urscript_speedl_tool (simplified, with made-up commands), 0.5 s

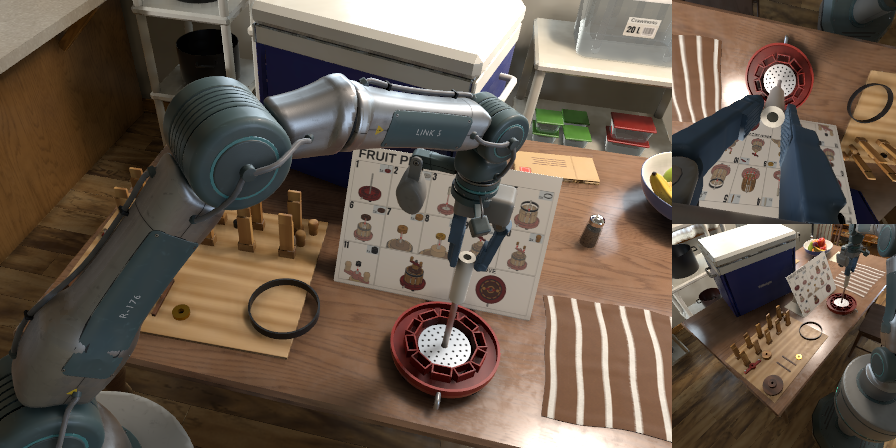R 217 666 661, 0 100 0, -94 0 35, 27. Base. Camera 1706, 2 67 74, 100 -2 0

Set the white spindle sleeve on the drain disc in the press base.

speedl(in_tool([-0.001, 0.000, 0.146, 0.00, 0.00, 0.00]), a=5)
rq_move(254)
set_base([0.000, 0.000, 0.000])
